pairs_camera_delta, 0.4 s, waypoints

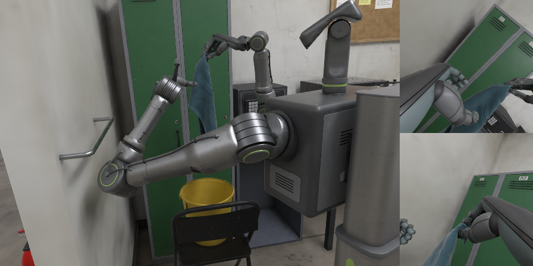R 26 -352 1221, -70 59 40, -57 -80 18, 0, tips 21 47 149, 27 63 150, 8 60 151, -15 57 145, -32 60 130. L -62 -214 1126, 60 -12 79, 79 25 -56, 76, tips 18 -9 148, 25 -102 149, 5 -103 149, -15 -103 145, -33 -106 130. Camera 1400, -6 -96 -29

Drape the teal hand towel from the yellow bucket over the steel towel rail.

R: position x=+0 y=+0 z=+0 thumb thumb_x=+1 thumb_y=+38 thumb_z=-19 index index_x=-4 index_y=-23 index_z=-10 middle middle_x=-2 middle_y=-12 middle_z=-7 ring ring_x=+0 ring_y=+1 ring_z=+0 little little_x=+0 little_y=+0 little_z=+0 | L: position x=+0 y=+0 z=+0 grip=+1 thumb thumb_x=+0 thumb_y=+0 thumb_z=+0 index index_x=+0 index_y=+0 index_z=+0 middle middle_x=+0 middle_y=+0 middle_z=+0 ring ring_x=+0 ring_y=+0 ring_z=+0 little little_x=+0 little_y=+0 little_z=+0
